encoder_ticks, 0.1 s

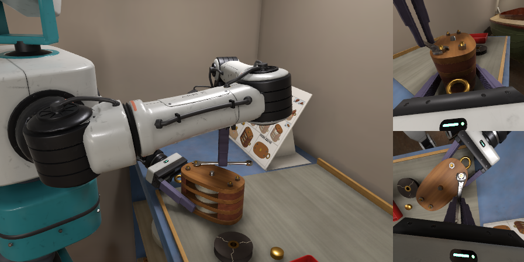R joints 97 18 -97 81 -83 86 -79, 506 -61 131, 1 0 -100, 62 79 1, 13. L joints 68 38 -112 101 -126 -11 8, 437 -59 34, 24 -92 -31, -97 -25 -1, 98. Torso joints 387. Base. Camera -59 -652 552, 58 72 -38, 79 -62 1
3154,2253,942,2972,1107,3025,1145,13,2821,2484,779,3198,611,1918,2141,98,387,0,0,2048

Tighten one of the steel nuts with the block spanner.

3145,2253,950,2971,1102,3031,1153,0,2806,2485,792,3195,616,1923,2134,88,390,0,0,2048
